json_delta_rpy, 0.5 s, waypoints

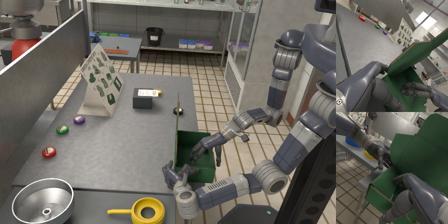R 413 80 52, 16 23 -96, 96 18 20, 96, tips 15 -12 123, 21 107 124, 4 106 125, -13 107 122, -28 103 103. L 510 140 76, -45 -86 -25, -89 43 16, 96, tips 15 12 123, 21 -103 125, 4 -106 125, -12 -107 121, -28 -104 102. Base. Camera 588 966 840, 0 -85 -53, -100 -3 6

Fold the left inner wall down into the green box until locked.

{"right": {"position": {"x": -0.5, "y": -0.7, "z": -2.2}, "rotation": {"roll": -0.3, "pitch": 0.5, "yaw": 0.0}, "thumb": {"thumb_x": 0.2, "thumb_y": -0.6, "thumb_z": 0.6}, "index": {"index_x": -0.1, "index_y": -1.6, "index_z": 0.8}, "middle": {"middle_x": -0.1, "middle_y": -0.2, "middle_z": 0.0}, "ring": {"ring_x": 0.1, "ring_y": -0.3, "ring_z": 0.3}, "little": {"little_x": -0.2, "little_y": 1.6, "little_z": -0.4}}, "left": {"position": {"x": 6.5, "y": -11.3, "z": -15.5}, "rotation": {"roll": -1.4, "pitch": -18.6, "yaw": -8.3}, "grip": 0.99, "thumb": {"thumb_x": -0.1, "thumb_y": -0.2, "thumb_z": 0.1}, "index": {"index_x": 0.0, "index_y": -2.5, "index_z": -0.8}, "middle": {"middle_x": -0.6, "middle_y": 0.8, "middle_z": -0.3}, "ring": {"ring_x": 0.1, "ring_y": 0.0, "ring_z": 0.0}, "little": {"little_x": 0.0, "little_y": 0.1, "little_z": 0.0}}}
